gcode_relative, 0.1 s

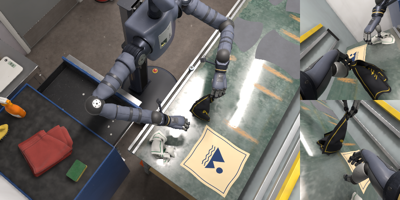R 438 -315 131, 17 13 -98, 79 58 21, 41, tips 15 19 124, 21 75 125, 4 75 125, -12 75 122, -28 78 109. L 506 -95 227, 13 -24 -96, -43 86 -27, 0, tips 14 -54 118, 23 -60 125, 4 -57 125, -12 -53 121, -27 -55 109. Base. Camera 573 -770 1581, -23 31 -92, 82 57 -2

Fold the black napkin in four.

T1 G91 G1 X3.3 Y0.6 Z0.8 A0.2 B-0.4 C-0.4 S43.8
T1 M100 (ring) 0.0 1.6 0.0
T2 G91 G1 X1.8 Y5.5 Z10.4 A-1.2 B-1.1 C1.6 S0.0
